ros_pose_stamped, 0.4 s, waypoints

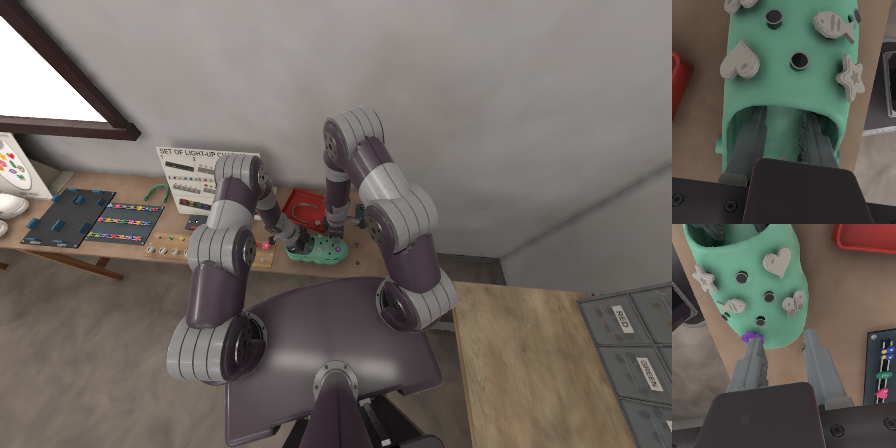R 368 -102 129, -1 0 -100, 95 -30 -1, 34. L 375 7 51, -13 -40 -91, -95 30 0, 30. Base. Head -13 61. Camera 6 -15 893, 47 -11 -87, -23 -97 0
right_pose: {position: {x: 0.3681, y: -0.1021, z: 0.1289}, orientation: {x: -0.806, y: -0.592, z: 0.003, w: 0.002}}
right_gripper: {position: 0.0340}
left_pose: {position: {x: 0.3753, y: 0.0067, z: 0.0514}, orientation: {x: 0.576, y: -0.788, z: 0.128, w: 0.175}}
left_gripper: {position: 0.0302}
base: {forward: 0.0000, left: 0.0000, turn_left: 0.000}
head: {pan: -0.228, tilt: 1.063}

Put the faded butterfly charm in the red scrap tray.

right_pose: {position: {x: 0.3886, y: -0.0962, z: 0.1434}, orientation: {x: -0.798, y: -0.586, z: 0.075, w: 0.122}}
left_pose: {position: {x: 0.3756, y: 0.0067, z: 0.0505}, orientation: {x: 0.576, y: -0.788, z: 0.128, w: 0.174}}
